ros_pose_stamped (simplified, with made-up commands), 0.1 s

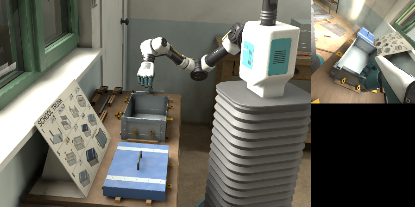R 442 -261 154, -4 9 -100, 41 91 6, 0, tips 15 37 124, 17 55 125, 7 45 63, -10 39 58, -21 39 53. Base. Camera 880 1324 765, -26 -89 -38, -96 27 4
pose: {position: {x: 0.4421, y: -0.2613, z: 0.1540}, orientation: {x: -0.208, y: -0.977, z: -0.039, w: 0.027}}
gripper: {position: 0.0000}
thumb: {thumb_x: 0.0149, thumb_y: 0.0374, thumb_z: 0.1242}
index: {index_x: 0.0167, index_y: 0.0553, index_z: 0.1247}
middle: {middle_x: 0.0067, middle_y: 0.0450, middle_z: 0.0625}
ring: {ring_x: -0.0095, ring_y: 0.0386, ring_z: 0.0585}
little: {little_x: -0.0209, little_y: 0.0388, little_z: 0.0533}
base: {forward: 0.0000, left: 0.0000, turn_left: 0.000}

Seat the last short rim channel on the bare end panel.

pose: {position: {x: 0.4420, y: -0.2616, z: 0.1477}, orientation: {x: -0.208, y: -0.977, z: -0.038, w: 0.027}}
gripper: {position: 0.0001}
thumb: {thumb_x: 0.0175, thumb_y: 0.0555, thumb_z: 0.1174}
index: {index_x: 0.0192, index_y: 0.0388, index_z: 0.1176}
middle: {middle_x: 0.0066, middle_y: 0.0450, middle_z: 0.0625}
ring: {ring_x: -0.0098, ring_y: 0.0392, ring_z: 0.0580}
little: {little_x: -0.0204, little_y: 0.0388, little_z: 0.0533}
base: {forward: -0.0002, left: 0.0001, turn_left: 0.000}
